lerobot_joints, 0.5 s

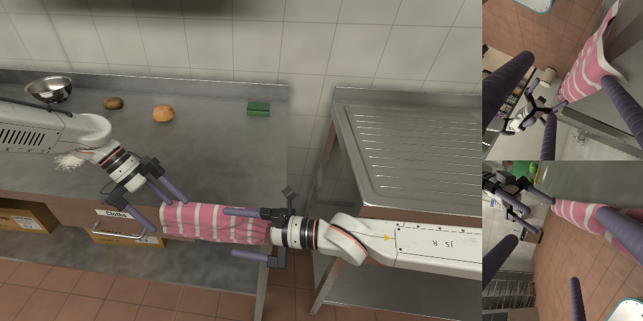R joints 92 52 67 128 59 -1 36, 486 69 910, 20 94 -28, 91 -28 -29, 114. L joints 152 43 4 111 15 -66 -48, 498 246 920, -14 -64 -76, 79 38 -47, 99. Torso joints 650. Camera 137 12 1417, 75 11 -65, 14 -99 0
{"right_j1.pos": 91.8, "right_j2.pos": 51.7, "right_j3.pos": 67.4, "right_j4.pos": 127.5, "right_j5.pos": 59.2, "right_j6.pos": -1.1, "right_j7.pos": 36.1, "right_grip.pos": 98, "left_j1.pos": 152.2, "left_j2.pos": 43.2, "left_j3.pos": 3.9, "left_j4.pos": 110.5, "left_j5.pos": 14.5, "left_j6.pos": -66.0, "left_j7.pos": -48.0, "left_grip.pos": 85, "t1.pos": 649.9}

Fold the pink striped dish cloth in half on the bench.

{"right_j1.pos": 92.5, "right_j2.pos": 51.3, "right_j3.pos": 66.4, "right_j4.pos": 127.4, "right_j5.pos": 59.9, "right_j6.pos": -1.5, "right_j7.pos": 36.9, "right_grip.pos": 98, "left_j1.pos": 151.4, "left_j2.pos": 43.0, "left_j3.pos": 4.1, "left_j4.pos": 110.2, "left_j5.pos": 14.9, "left_j6.pos": -66.6, "left_j7.pos": -47.7, "left_grip.pos": 86, "t1.pos": 649.3}
